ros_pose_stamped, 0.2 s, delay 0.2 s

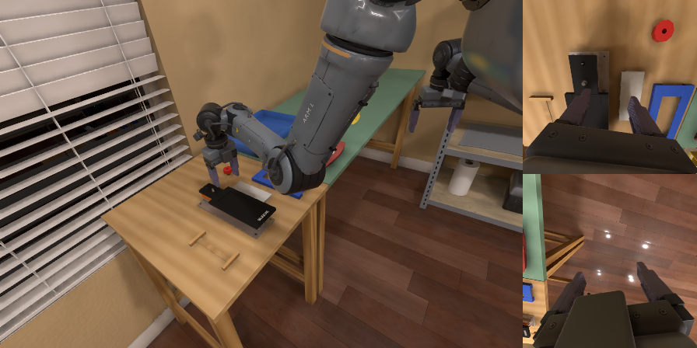R 462 17 172, 0 0 -100, 0 -100 0, 94. L 267 638 94, 0 0 -100, 82 -57 0, 67. Base. Camera -341 304 575, 77 27 -58, 24 -96 -12
right_pose: {position: {x: 0.4625, y: 0.0170, z: 0.1720}, orientation: {x: 1.000, y: 0.000, z: 0.000, w: 0.000}}
right_gripper: {position: 0.0940}
left_pose: {position: {x: 0.2667, y: 0.6377, z: 0.0944}, orientation: {x: -0.887, y: -0.462, z: 0.001, w: 0.002}}
left_gripper: {position: 0.0673}
base: {forward: 0.0000, left: 0.0000, turn_left: 0.000}

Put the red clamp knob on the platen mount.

right_pose: {position: {x: 0.4629, y: 0.0169, z: 0.1722}, orientation: {x: 1.000, y: 0.000, z: 0.000, w: 0.000}}
left_pose: {position: {x: 0.3630, y: 0.6806, z: 0.0950}, orientation: {x: -0.938, y: -0.346, z: -0.002, w: 0.000}}
left_gripper: {position: 0.0540}
